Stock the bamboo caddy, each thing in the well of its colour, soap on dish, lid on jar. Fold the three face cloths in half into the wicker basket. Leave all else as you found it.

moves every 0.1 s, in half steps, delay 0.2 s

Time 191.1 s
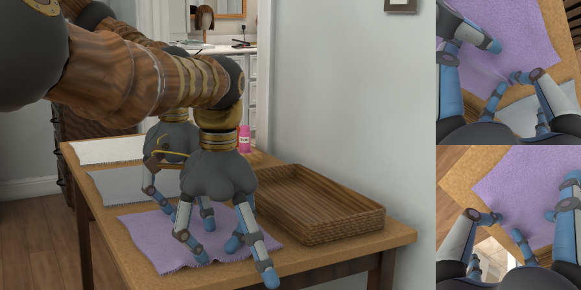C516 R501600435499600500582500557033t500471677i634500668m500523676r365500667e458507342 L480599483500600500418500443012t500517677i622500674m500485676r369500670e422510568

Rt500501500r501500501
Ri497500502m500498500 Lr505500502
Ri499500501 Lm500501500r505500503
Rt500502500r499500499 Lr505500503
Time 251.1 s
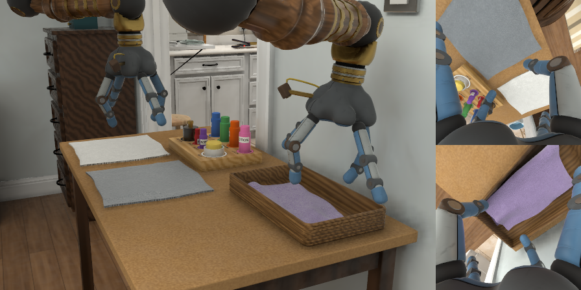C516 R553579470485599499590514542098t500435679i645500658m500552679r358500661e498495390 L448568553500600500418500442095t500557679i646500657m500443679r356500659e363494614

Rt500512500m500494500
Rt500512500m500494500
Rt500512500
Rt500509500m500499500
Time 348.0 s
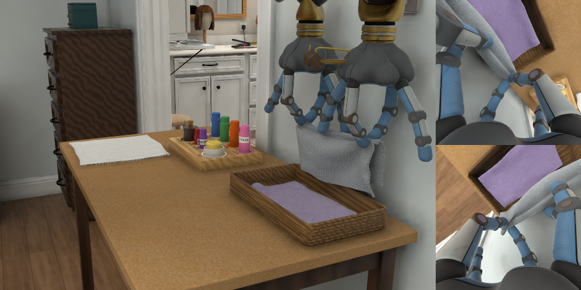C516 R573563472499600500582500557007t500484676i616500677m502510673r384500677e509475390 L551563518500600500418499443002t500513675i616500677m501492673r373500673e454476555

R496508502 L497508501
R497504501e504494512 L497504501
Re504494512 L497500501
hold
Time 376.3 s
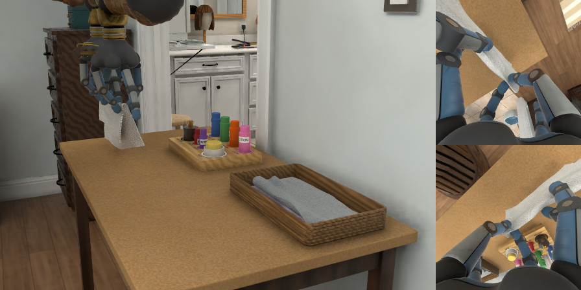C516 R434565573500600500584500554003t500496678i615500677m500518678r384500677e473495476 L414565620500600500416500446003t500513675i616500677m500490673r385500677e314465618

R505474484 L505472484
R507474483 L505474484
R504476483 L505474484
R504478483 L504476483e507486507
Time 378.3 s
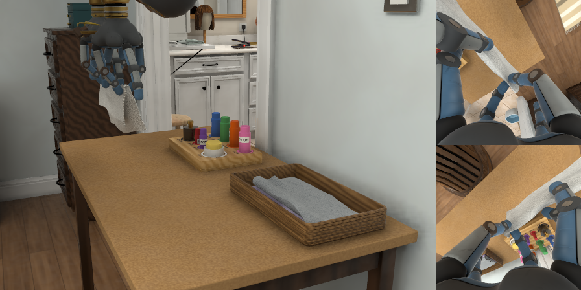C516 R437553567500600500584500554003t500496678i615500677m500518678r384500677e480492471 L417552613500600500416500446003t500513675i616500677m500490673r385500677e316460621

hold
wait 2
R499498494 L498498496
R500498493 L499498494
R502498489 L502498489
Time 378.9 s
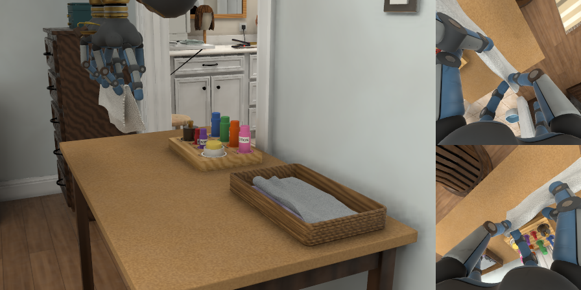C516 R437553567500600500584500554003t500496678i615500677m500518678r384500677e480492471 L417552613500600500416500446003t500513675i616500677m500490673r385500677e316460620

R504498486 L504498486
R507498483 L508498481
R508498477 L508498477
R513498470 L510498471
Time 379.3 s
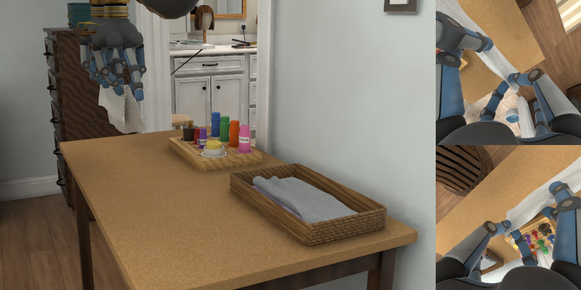C516 R438553565500600500584500554003t500496678i615500677m500518678r384500677e481493469 L418552611500600500416500446003t500513675i616500677m500490673r385500677e317461621

R513498466 L513496466501498498500
R515498459500498500500 L516496460
R517498456e519504467 L519498457
R520498451 L520498451
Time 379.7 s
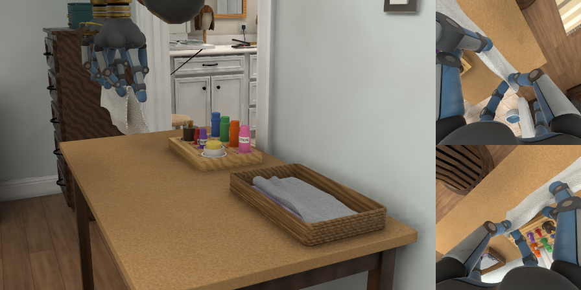C516 R441552558500600500584500554003t500496678i615500677m500518678r384500677e484496462 L421552605500600500416500446003t500513675i616500677m500490673r385500677e320463621

R524498449 L522498448e539510509
R525500444e524500456 L525498444500498500500
R526498443497498501500e538478456 L525498440
R526498438e539478451 L526500438
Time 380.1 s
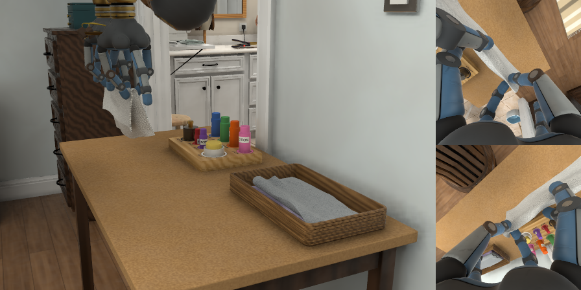C516 R446552548500600501584499555003t500496678i615500677m500518678r384500677e489497451 L426552595500600500416500445003t500513675i616500677m500490673r385500677e328466623

R527498437e526494445 L526498438
R527498437e520504441 L526498435500498500500
R527498437500498500500e516504439 L526498435
R527500437e515504438 L528498435
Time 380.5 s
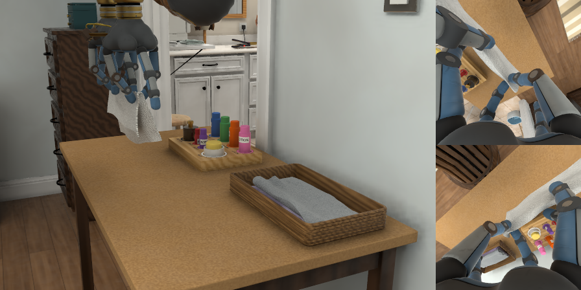C516 R452552535500600501583500555003t500496678i615500677m500518678r384500677e496495439 L432552582500600500417500445003t500513675i616500677m500490673r385500677e339471624

R529498438e526482443 L527498437
R528498435e535462444 L527498437500498500500
R528498435497498501500e528470439 L527498437
R528498435e515488438 L528498435
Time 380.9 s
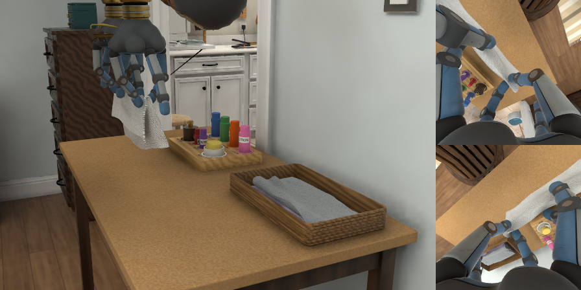C516 R459552521500600501583499556003t500496678i615500677m500518678r384500677e501492424 L438552568500600500417500444003t500513675i616500677m500490673r385500677e352477623

R527498437e508494433 L528498435
R527498437e506494432 L527498437
R527500437e503492433 L526500435
R527498437e502492432 L526500435
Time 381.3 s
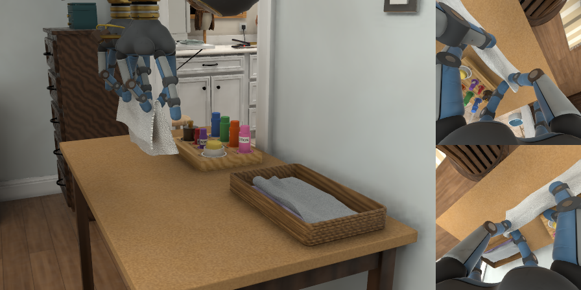C516 R465552507500600501582500557003t500496678i615500677m500518678r384500677e503490408 L445552554500600500418500443003t500513675i616500677m500490673r385500677e367482620

R528498435e500488431 L527498437
R527500437 L527498437
R527498437 L527498437
R528498435 L527498437
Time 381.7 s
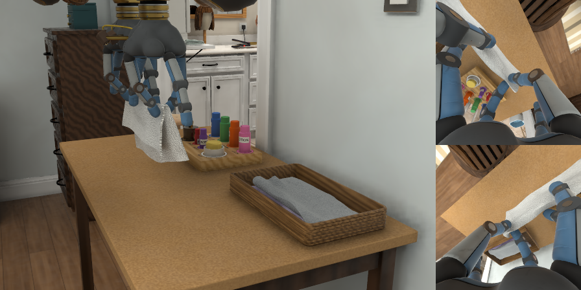C516 R472552494500600501582500557003t500496678i615500677m500518678r384500677e503488392 L451552540500600500418500443003t500513675i616500677m500490673r385500677e382487615

R527498437 L527498437
R527500437e490478431 L527500437e567514463
R528498439e489474433 L527500437e566510462
R529498438e485478432 L529498438e562512460
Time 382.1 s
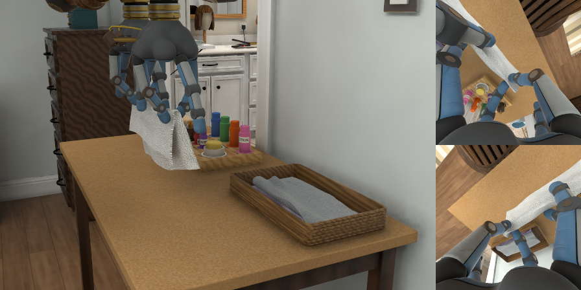C516 R478552480500600501582500557003t500496678i615500677m500518678r384500677e500485376 L458552526500600500418500443003t500513675i616500677m500490673r385500677e396491607

R531498439e481480435 L528498439e561512458
R534498441e481478437 L531500442e559508457
R536500445e481476442 L536498445e557506456
R538500449e481476449 L540500447e556504455
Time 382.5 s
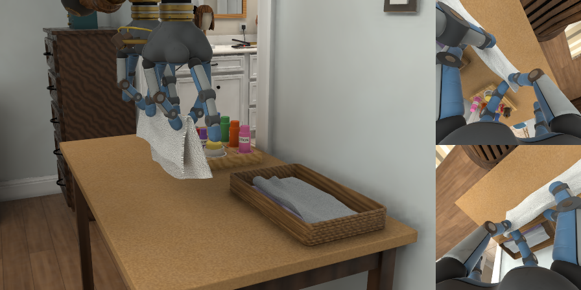C516 R485552466500600500582500557003t500496678i615500677m500518678r384500677e496480361 L465552513500600500418500443003t500513675i616500677m500490673r385500677e410494598

R543498449e481476452 L542500451e553500456
R546498456e483478460 L546500456e549496458
R551500462e483486467 L550500461e546494459
R552500467e480502475 L552500467e544492462
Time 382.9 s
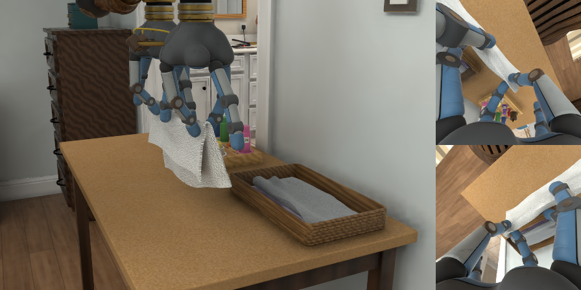C516 R495552455500600500582500557003t500496678i615500677m500518678r384500677e492475350 L474552501499600501418500443003t500513675i616500677m500490673r385500677e422494588

R552500472 L551502474
R550500478 L551500481
R552500486 L551500488
R547500497 L547500497
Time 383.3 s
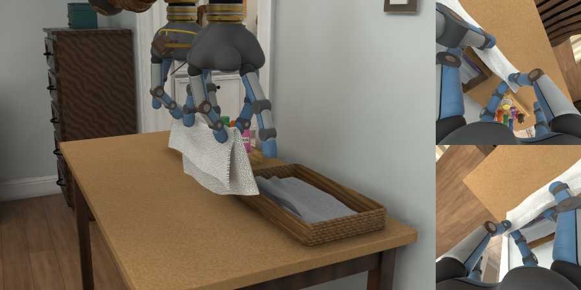C516 R507553447499600500582500557003t500496678i615500677m500518678r384500677e489474345 L486553494499600501418500443003t500513675i616500677m500490673r385500677e431492580

R543500504 L543500504
R537498510 L537498510e517484492
R530498513 L530500513
R525498514 L525498516
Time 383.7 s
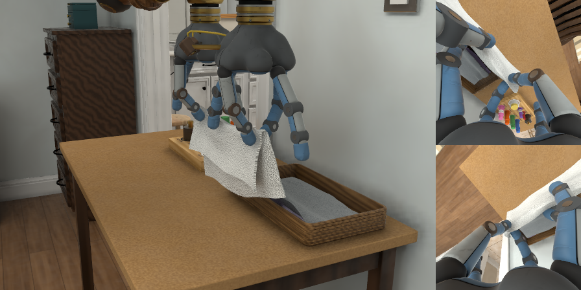C516 R518553447499600500582501557003t500496678i615500677m500518678r384500677e491473347 L497553493499600500418500443003t500513675i616500677m500490673r385500677e436489576

R519498510 L520498513
R513498509 L515498510
R510500507 L508500505
R504498505 L505498503
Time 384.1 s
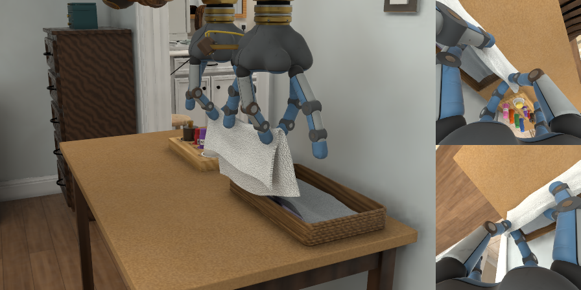C516 R524553449499600500582501557003t500496678i615500677m500518678r384500677e493473350 L503554496500600500418500443003t500513675i616500677m500490673r385500677e437488576

R501498503
R499498502 L499498502
hold
hold
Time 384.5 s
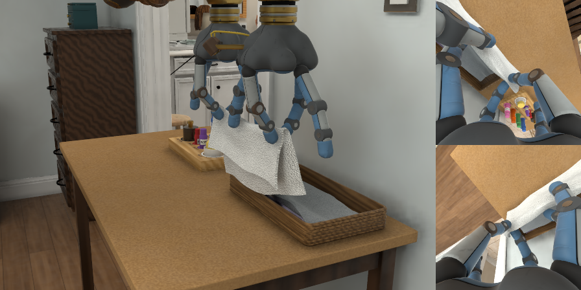C516 R525553450500600500582500557003t500496678i615500677m500518678r384500677e494473351 L505553496500600500418500443003t500513675i616500677m500490673r385500677e437488576

hold
hold
R496498502 L496500502
R495498504 L495500504
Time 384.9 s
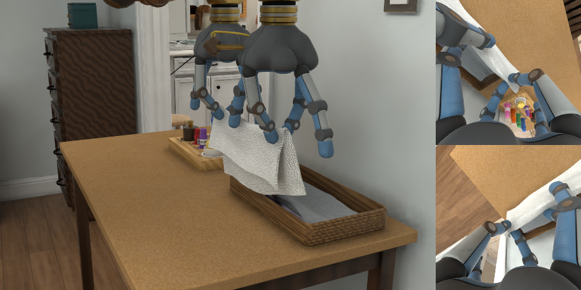C516 R525553450500600500582500557003t500496678i615500677m500518678r384500677e494473351 L505554496500600500418500443003t500513675i616500677m500490673r385500677e437488576

L495498504
hold
hold
hold
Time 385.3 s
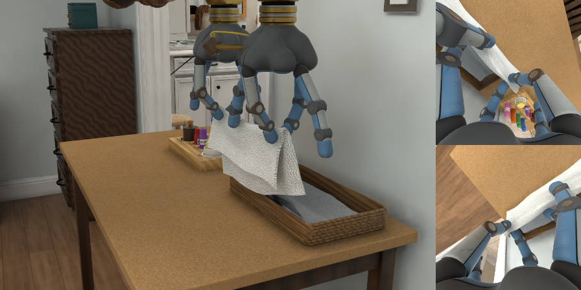C516 R525553450500600500582500557003t500496678i615500677m500518678r384500677e494473351 L504554497500600500418500443003t500513675i616500677m500490673r385500677e437488576

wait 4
R494498501 L494500501
R493500500 L493502500
R494502498 L492502497
R492504497 L492504497
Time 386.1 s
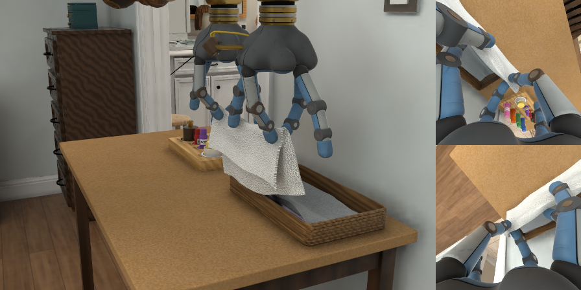C516 R525553450500600500582500557003t500496678i615500677m500518678r384500677e494473351 L504554497500600500418500443003t500513675i616500677m500490673r385500677e436488576

R488506497e500500500 L489506498
R485508497 L485506497
R486508496 L484508495
R484510495 L483512493e499502497
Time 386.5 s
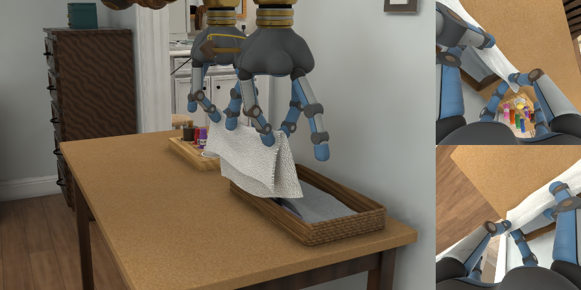C516 R523555449500600500582500557003t500496678i615500677m500518678r384500677e493474350 L503555496500600500418500443003t500513675i616500677m500490673r385500677e435489576

R483514493 L482514495
R483516496 L483516496
R486518496 L486520496
R492522497 L493522500
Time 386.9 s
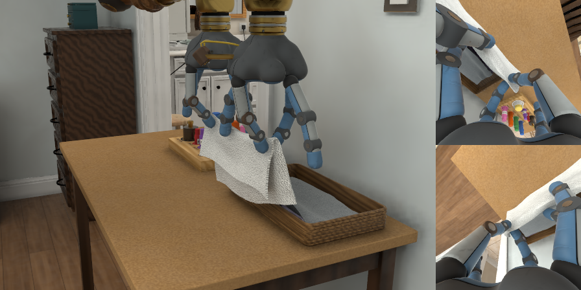C516 R520558448500600500582500557003t500496678i615500677m500518678r384500677e491476349 L500558495500600500418500443003t500513675i616500677m500490673r385500677e434491576

R499522502 L501522503
R507518507 L508518505
R515512510 L513512509
R519506510 L518506512
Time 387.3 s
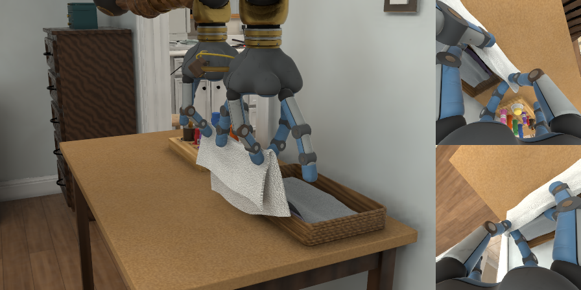C516 R519563448500600500582500557003t500496678i615500677m500518678r384500677e490478349 L499563495500600500418500443003t500513675i616500677m500490673r385500677e433493575

R521500511 L521500511
R521498511 L521498511
R521498511e515494517 L521498511e515486495
R520498513501500498500e517492518 L521498511
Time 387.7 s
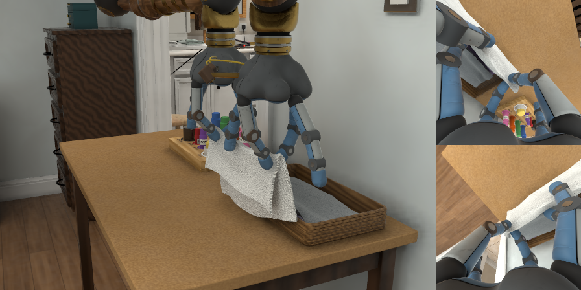C516 R524565450499600500582500557003t500496678i615500677m500518678r384500677e492478353 L504565497500600500418500443003t500513675i616500677m500490673r385500677e435492575

R523496513e514496519 L523496513
R521496511 L521498511
R521498511 L521498511
R520498513 L520498513
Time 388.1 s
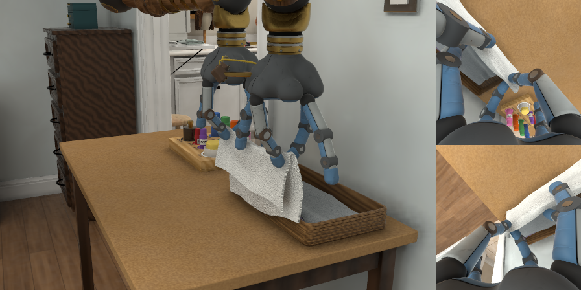C516 R530565453500600500582500557003t500496678i615500677m500518678r384500677e495477356 L510565499500600500418500443003t500513675i616500677m500490673r385500677e437490574

R520498513 L520498513
R521498511 L521498511
R521498511 L521498511
R521498511 L521498511
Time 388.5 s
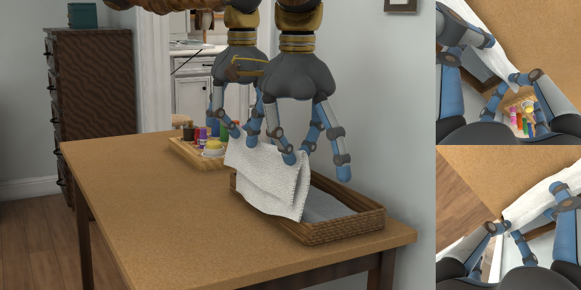C516 R535565455500600500582500557003t500496678i615500677m500518678r384500677e497477360 L515565502500600500418500443003t500513675i616500677m500490673r385500677e438489573

R521498511 L521498511501498498500
R520496513 L523498513
R521496511 L520498513
R521498511e515492524 L520498513e515486491
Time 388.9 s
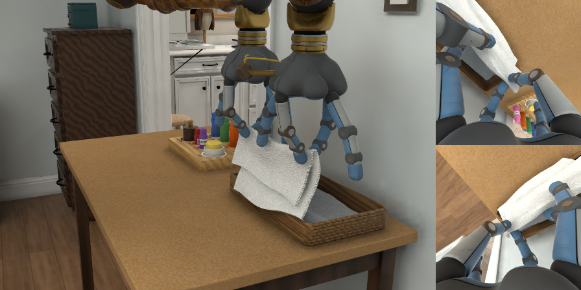C516 R540565458500600500582500557003t500496678i615500677m500518678r384500677e499477364 L520565504500600500418500442003t500513675i616500677m500490673r385500677e440487571

R521498511 L519498510
R519498510 L519496510
R518498509 L517496511
R515498510 L515498510
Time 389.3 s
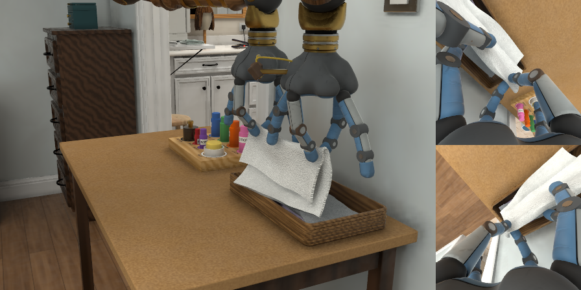C516 R546565460500600500582500557003t500496678i615500677m500518678r384500677e502476367 L525565506500600500418500443003t500513675i616500677m500490673r385500677e443485570

R513496509 L513498509
R512496508 L512498508
R508498505 L508498505
R507498504 L507498504
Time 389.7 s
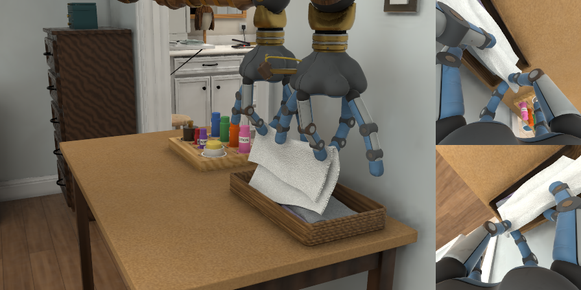C516 R550565462500600500582500557003t500496678i615500677m500518678r384500677e503475370 L529565508500600500418500442003t500513675i616500677m500490673r385500677e444484568

R504498505 L504498505
R501498503 L501498503
L499498502
hold
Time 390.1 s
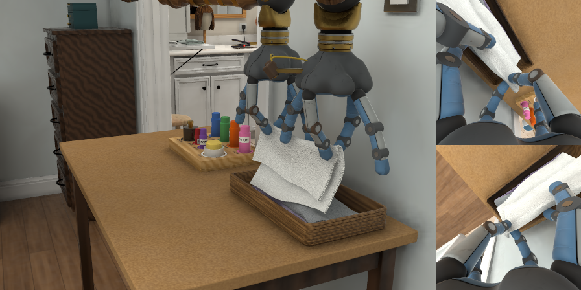C516 R552565463500600501582500557003t500496678i615500677m500518678r384500677e503475371 L531565509500600500418500442003t500513675i616500677m500490673r385500677e445484568

hold
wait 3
R497500501 L496500499
R496502499 L494502498
R494504498 L494504498
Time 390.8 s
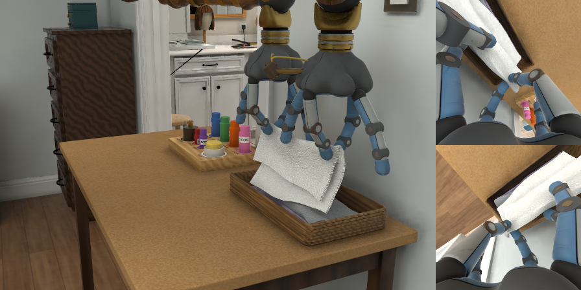C516 R552565463500600501582500557003t500496678i615500677m500518678r384500677e503476371 L531565509500600500418501442003t500513675i616500677m500490673r385500677e445484568

R494504498 L494506498
R494504498 L492506497
R495506497 L491506496
R493506496 L490506493
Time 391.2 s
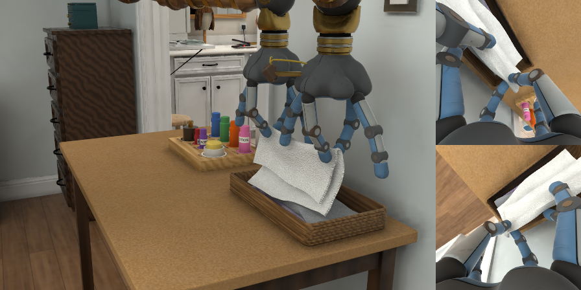C516 R551566462500600501582500557003t500496678i615500677m500518678r384500677e503476371 L530567508500600501418501442003t500513675i616500677m500490673r385500677e444485567

R492504495 L488504492
R493502493 L489502491
R492500490 L489502491
R491498492 L489502491e507496493
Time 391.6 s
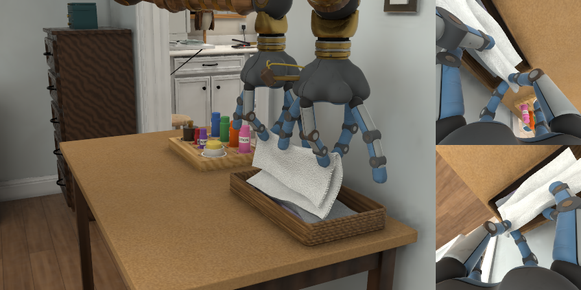C516 R550568461500600501582500557003t500496678i615500677m500518678r384500677e502477369 L529568507500600501418501442003t500513675i616500677m500490673r385500677e444486567

R491498492 L489500491
R493500493e503494499 L491498492
R493500493e503494499 L491498492
R492498490 L489500491
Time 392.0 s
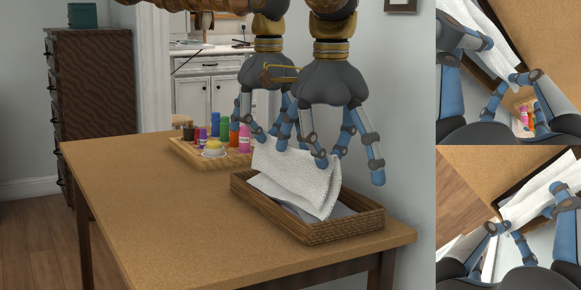C516 R549568459500600501582499557003t500496678i615500677m500518678r384500677e501477367 L527568504501600501418501442003t500513675i616500677m500490673r385500677e444486567

R492498490 L489500491
R492500490 L490500489
R491502492 L489500491
R492502495 L491504492
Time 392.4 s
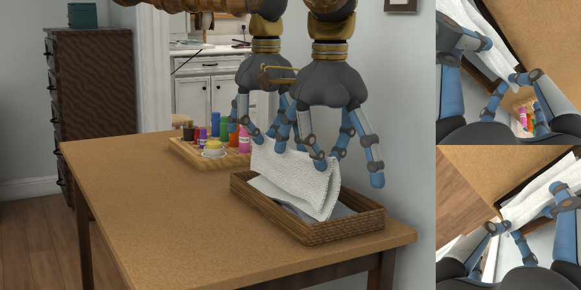C516 R548569457500600501582500557003t500496678i615500677m500518678r384500677e500477365 L526569502500600501418501442003t500513675i616500677m500490673r385500677e444487566

R493504496 L492506495
R495506497 L494506498
R494506498 L496506499
R496504499 L496506499
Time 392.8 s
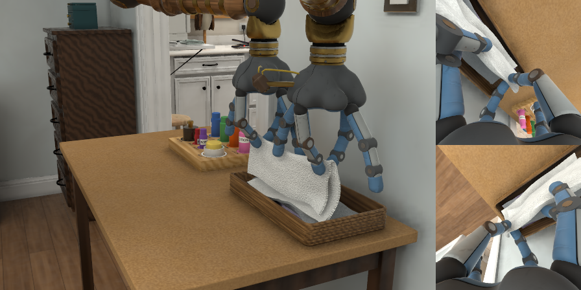C516 R547570455500600501582500557003t500496678i615500677m500518678r384500677e499478364 L525570501500600501418501442003t500513675i616500677m500490673r385500677e443488566

R497502501 L496504499
R497500501
L497500501
hold
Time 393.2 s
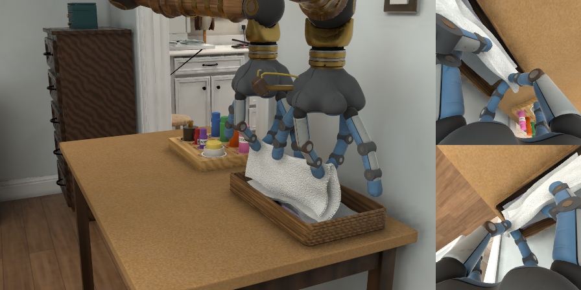C516 R547571455500600501582500557003t500496678i615500677m500518678r384500677e499478364 L524571500500600501418501442003t500513675i616500677m500490673r385500677e443489565

hold
hold
hold
hold
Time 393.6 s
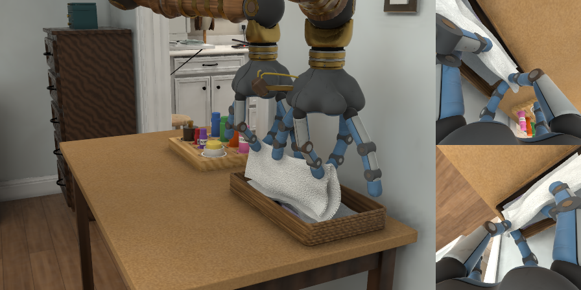C516 R546571455500600501582500557003t500496678i615500677m500518678r384500677e499478364 L524572500500600501418501442003t500513675i616500677m500490673r385500677e443489565

hold
hold
hold
R499500502
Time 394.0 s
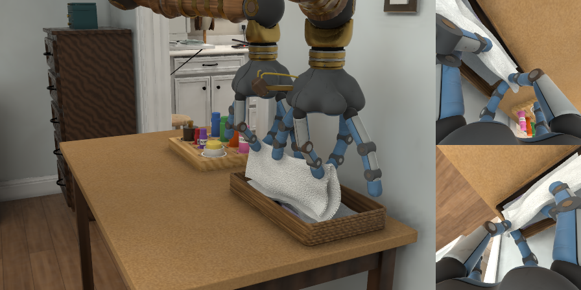C516 R547571455500600501582500557003t500496678i615500677m500518678r384500677e499478364 L524572500500600500418501442003t500513675i616500677m500490673r385500677e443489565

L498502503
R501502503 L502504504
R504502505 L504504505
R506504506 L506504506
R510504507 L507504507
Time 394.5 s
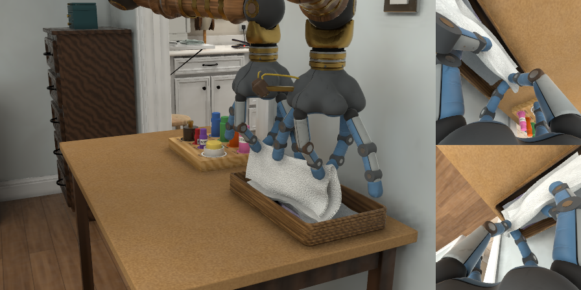C516 R547572455500600501582500557003t500496678i615500677m500518678r384500677e499479365 L525573501500600500418501442003t500513675i616500677m500490673r385500677e443489565

R511502509 L509504508
R511502509 L511504509
R511504509 L511504512
R512504510 L512504510
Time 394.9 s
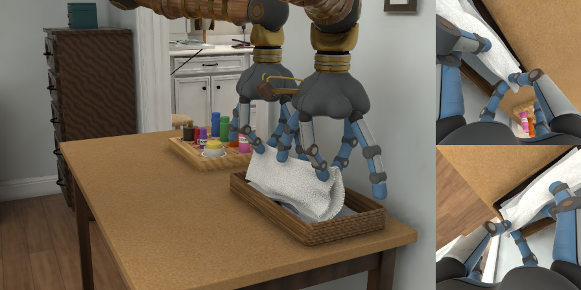C516 R550573457500600500582500557003t500496678i615500677m500518678r384500677e500479368 L528574502500600500418500442003t500513675i616500677m500490673r385500677e444489564

R512504510 L512504510
R512504510 L512506510
R512506510 L511506512e513490487
R510506511 L510506511
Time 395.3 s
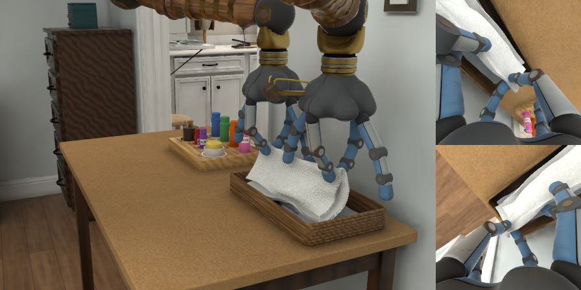C516 R553574459500600501582500557003t500496678i615500677m500518678r384500677e501480371 L531575504500600500418500442003t500513675i616500677m500490673r385500677e445488562

R510506511 L511506512
R508508510 L509510508
R509510508 L508510510
R509510508 L508512510
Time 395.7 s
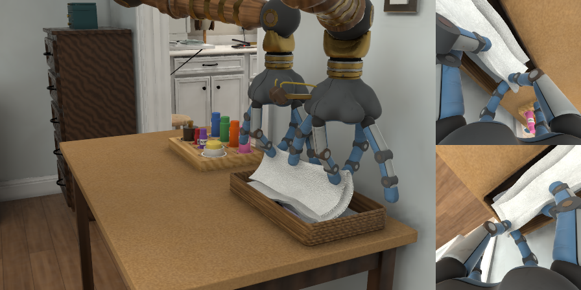C516 R556576461500600500582500557003t500496678i615500677m500518678r384500677e502481375 L534577507500600500418500442003t500513675i616500677m500490673r385500677e446487560

R508510510e510500525 L508512510
R508510510 L507512507
R508510510 L506510509
R506512509 L506512509
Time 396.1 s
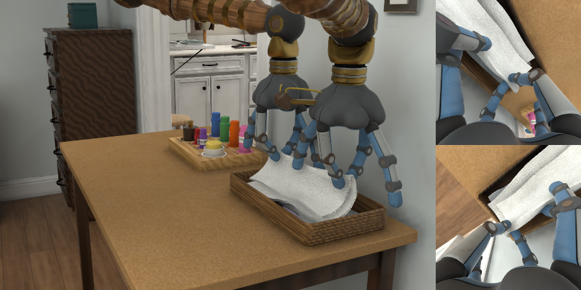C516 R559580463500600500582500557003t500496678i615500677m500518678r384500677e503481379 L536581509500600500418500442003t500513675i616500677m500490673r385500677e447488558

R504514508 L506512509
R503514507 L504514508
R503514507 L503514507
R504514505 L503514507
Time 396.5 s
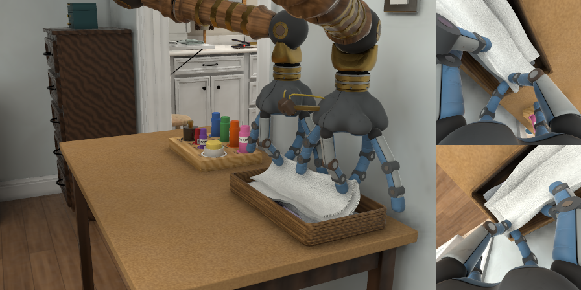C516 R560583465500600500582500557003t500496678i615500677m500518678r384500677e504482382 L539584510500600500418500442003t500513675i616500677m500490673r385500677e447488556

R502512504 L503512507
R501510506 L501510506
R501508506 L499508504
R499506504 L498506503
